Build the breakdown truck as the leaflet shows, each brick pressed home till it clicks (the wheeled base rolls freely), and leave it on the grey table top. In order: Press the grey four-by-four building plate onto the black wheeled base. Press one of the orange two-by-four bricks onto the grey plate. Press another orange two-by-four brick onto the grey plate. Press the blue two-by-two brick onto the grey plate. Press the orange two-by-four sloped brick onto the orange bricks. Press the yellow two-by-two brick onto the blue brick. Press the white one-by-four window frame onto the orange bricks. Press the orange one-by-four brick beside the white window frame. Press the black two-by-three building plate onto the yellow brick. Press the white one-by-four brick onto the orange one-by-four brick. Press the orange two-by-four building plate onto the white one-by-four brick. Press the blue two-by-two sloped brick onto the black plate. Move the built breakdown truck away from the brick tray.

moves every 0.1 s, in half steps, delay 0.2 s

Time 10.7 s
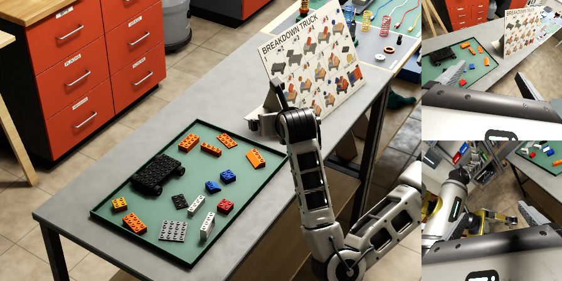C539 R643706582452548426437540567110e721729618 L536711531492556583599497512110e560739449

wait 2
L502500504
L504500508502502500500
L506500512502504502500e496506510
L510500518502506502500e494508514
L514500524504508502500e492506518
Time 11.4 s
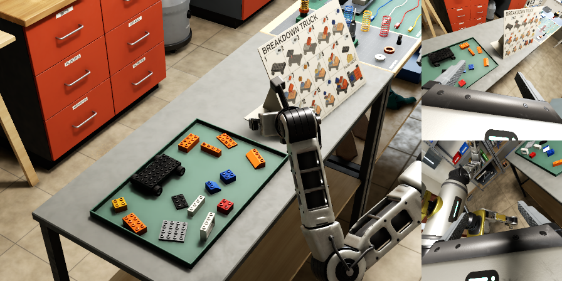C539 R643706582452548426437540567110e721729618 L537711532492555583599497511110e560739449

L516498528504510502500e492508516
L520496532506512502500e490506522
L524494536506514504500e488506526
L530494540506514506500e488506528
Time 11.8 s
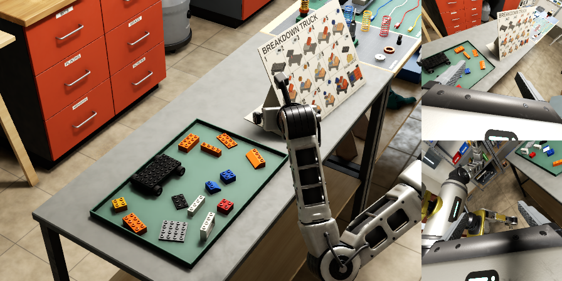C539 R642706582452548426437540567110e721729618 L540711538497553585600498505110e558740453

L534492544506516506500e486504532
L539490546506518506500e484504536
L545488547508520508500e484502538
L551484549508520510500e482498540
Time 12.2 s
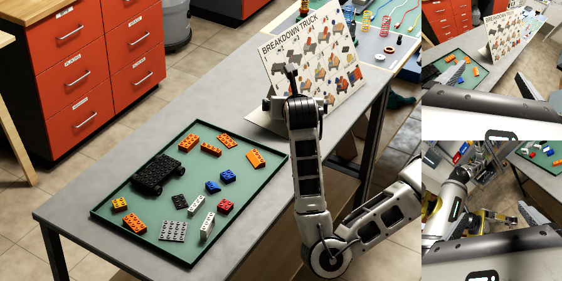C539 R643706582452548426437540567110e721729618 L547709547505549587600502493110e556741459

L555482549508522510500e482494542
L559482547508524512500e483492544
L563482545508524514500e483488544
L566480543506524516500e483482546
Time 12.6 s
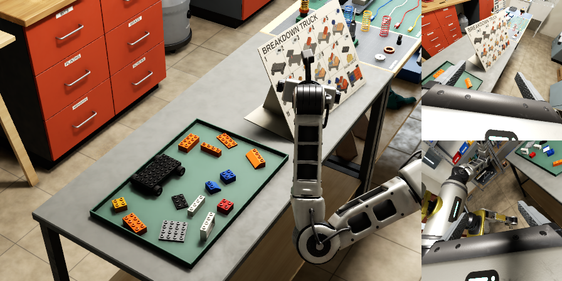C539 R643706582452548426437540567110e721729618 L558706558516545588597511477110e552741468

L570480541506524516500
L572482537506524516500
L572486533506522518500e484472538
L572488527506522520500e486466536
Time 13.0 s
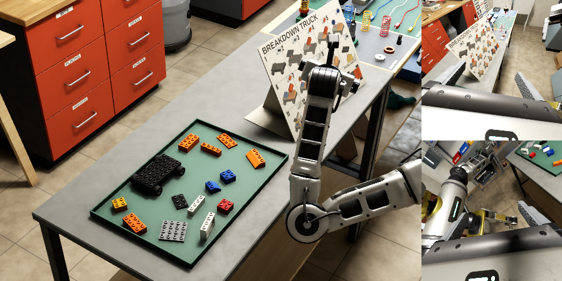C539 R643706582452548426437540567110e721729618 L573702568526544586589523461110e548736478

L570490521504522520500e488464534
L568492519504520522500e490460534
L564498515502520522500e492458532
L560502511502518520500e494456524
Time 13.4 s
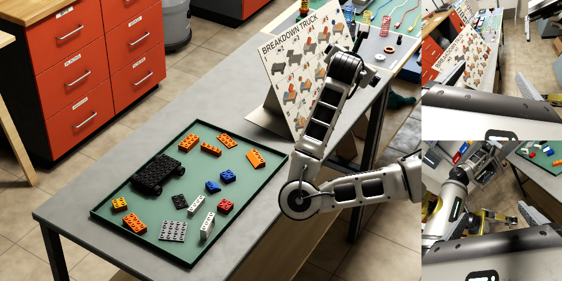C539 R642706582452548426437540567110e721729618 L589699573533545583577538448110e545729486

L554504509502516520500e496456522
L548506505502514520500e498456518
L542508504500512520500e498458516
L536510502500512518500e500460512
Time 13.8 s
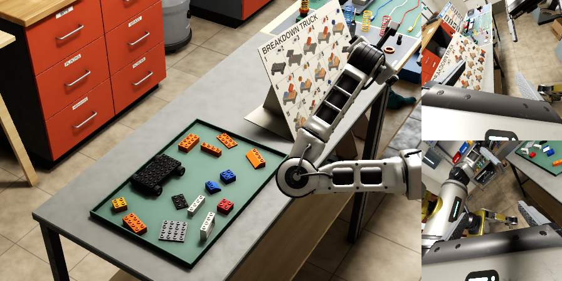C539 R642706582452548426437540567110e721729618 L602700576536550579562550440110e543719492

Re500500500 L530510502500510516500e500462508
L524510502500508516500e500468506
L520510500500506514500e502470504
L516510500498506512500e500472500
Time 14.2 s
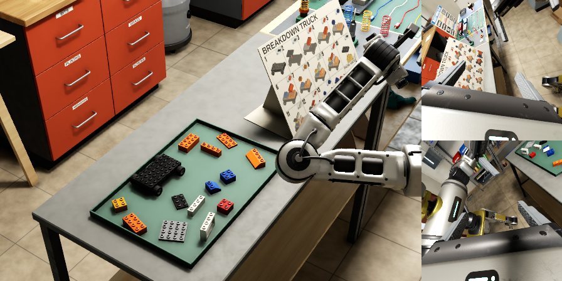C539 R643707582452548426437540567110e721729618 L609702577535555576550558435110e543711495

L512508498498504510500e502476502
L510506500500504508500e502482502
L508506500500502506500e500488500
L504504500500502504500e500492498
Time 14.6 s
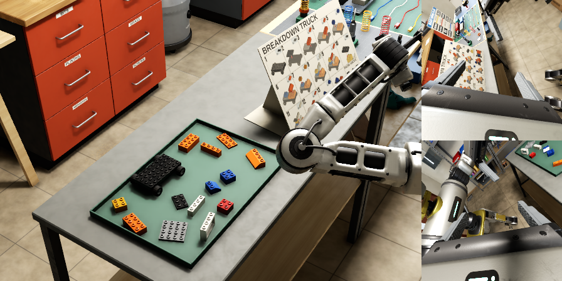C539 R643706582452548426437540567110e721729618 L612704576533559574542562433110e544704496

hold
hold
hold
B503500501
B512500504
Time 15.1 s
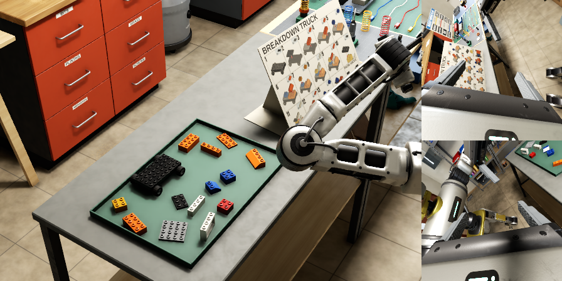C539 R643706582452548426437540567110e721729618 L613705577532559574539563433110e544702496

B525500508
B538500512
B549501515
B557501517
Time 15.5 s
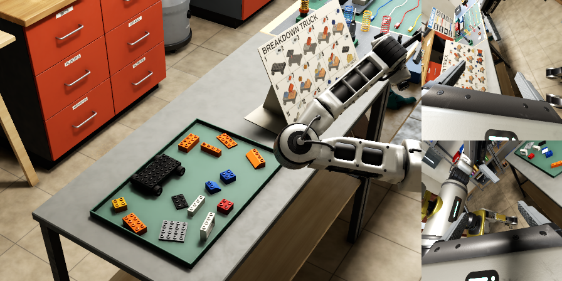C539 R639706586453548426436540566110e717729623 L610704580531559575540563433110e541702499

B561501518
B561501519
B557501518
B550501516
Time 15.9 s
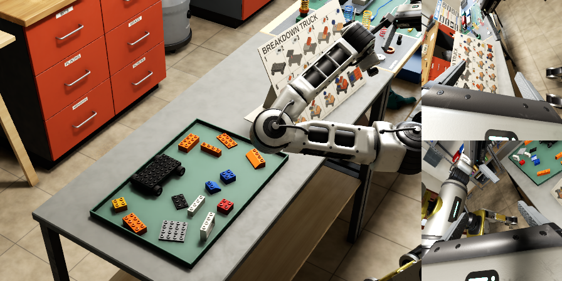C539 R622706605457548424433540563110e699729645 L593704597527559576543563435110e529702512

B540501512
B529500509
B515500505
hold
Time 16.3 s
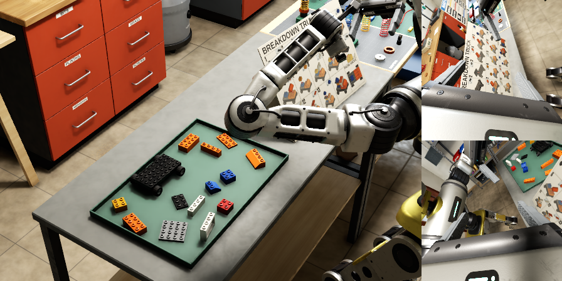C539 R605707622461548421430540559110e680729665 L577705613524559577547563437110e517703524

hold
hold
hold
hold
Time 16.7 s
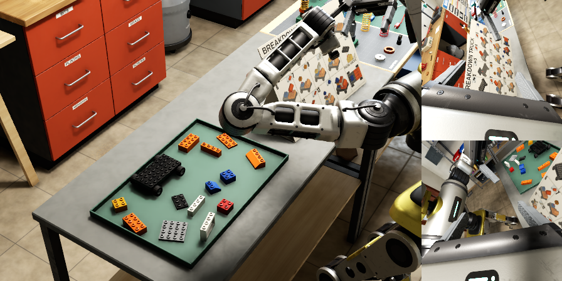C539 R602706624462548421429540559110e676729669 L574704615523559577547563438110e515703526

hold
L470498484496484498500
L438498467492466496500
L417506451488454492500
